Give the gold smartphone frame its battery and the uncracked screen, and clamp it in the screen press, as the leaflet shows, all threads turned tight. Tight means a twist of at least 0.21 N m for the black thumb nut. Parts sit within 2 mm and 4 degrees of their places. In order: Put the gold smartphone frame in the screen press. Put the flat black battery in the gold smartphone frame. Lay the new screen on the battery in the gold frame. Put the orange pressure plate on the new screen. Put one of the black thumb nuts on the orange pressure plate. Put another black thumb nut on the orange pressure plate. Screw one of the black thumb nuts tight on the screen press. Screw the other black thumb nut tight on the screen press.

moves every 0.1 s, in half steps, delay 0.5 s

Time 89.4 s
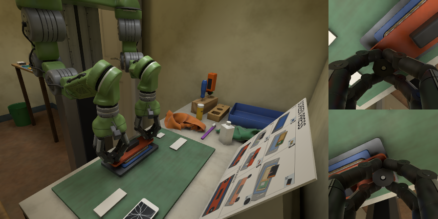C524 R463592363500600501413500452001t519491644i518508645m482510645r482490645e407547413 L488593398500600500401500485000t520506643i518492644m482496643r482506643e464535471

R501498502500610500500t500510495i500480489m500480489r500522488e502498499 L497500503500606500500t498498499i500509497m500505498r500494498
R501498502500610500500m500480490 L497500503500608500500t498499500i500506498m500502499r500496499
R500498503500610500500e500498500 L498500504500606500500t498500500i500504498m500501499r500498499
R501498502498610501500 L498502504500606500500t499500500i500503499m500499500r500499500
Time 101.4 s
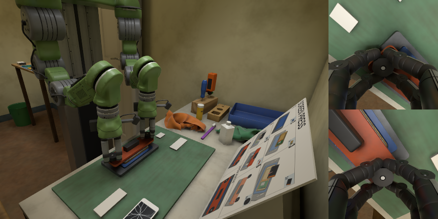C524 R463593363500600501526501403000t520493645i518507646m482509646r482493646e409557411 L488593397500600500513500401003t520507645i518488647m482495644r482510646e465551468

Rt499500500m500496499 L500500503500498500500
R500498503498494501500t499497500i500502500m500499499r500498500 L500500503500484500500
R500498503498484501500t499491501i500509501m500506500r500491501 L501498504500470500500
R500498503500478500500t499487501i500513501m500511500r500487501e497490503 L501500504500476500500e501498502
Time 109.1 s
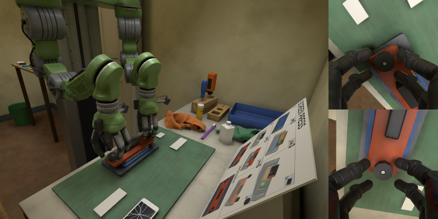C524 R463588363500600500593500463039t518472647i518527647m482527647r482473647e408550412 L488589398500600500534501406039t518528647i518473647m482473647r482527647e465548468

R485462453479500471500r500499500 L542462532481500471500
R487464456481500474500 L539466528483500473500
R492474468486500480500 L529476523486500480500
R493482479490500488500 L518482516491500486500
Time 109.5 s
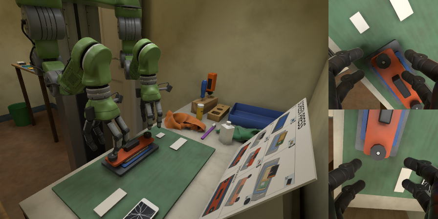C524 R462578357511599492592487463060t518462647i518538647m482537647r482463647e406547412 L493578401510599492534489406059t518538647i518463647m482463647r482537647e464545472

R497492490495500494500 L510490510496500493500
hold
R498498501
hold
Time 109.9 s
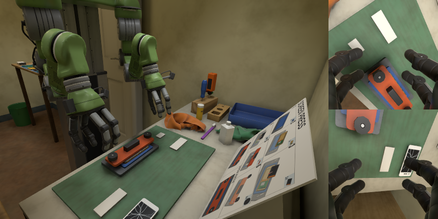C524 R459570347530593479587464467060t518462647i518538647m482537647r482462647e402553412 L502570407530593478529470409059t518538647i518463647m482462647r482538647e461550482

hold
hold
hold
hold
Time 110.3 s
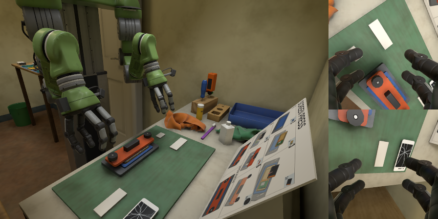C524 R459568344534591476586459468060t518462647i518538647m482537647r482462647e401554412 L504568408534591476528466410059t518538647i518463647m482462647r482538647e461553484

hold
hold
hold
hold
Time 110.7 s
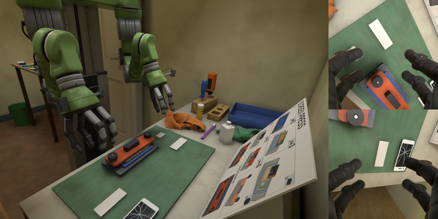C524 R459568344534591476586459468060t518462647i518538647m482537647r482462647e401554412 L504568408534591476528466410059t518538647i518463647m482462647r482538647e461553484

hold
hold
hold
hold
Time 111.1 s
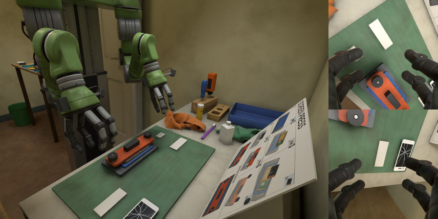C524 R459568344534591476586459468060t518462647i518538647m482537647r482462647e401554412 L504568408534591476528466410059t518538647i518463647m482462647r482538647e461553484

done
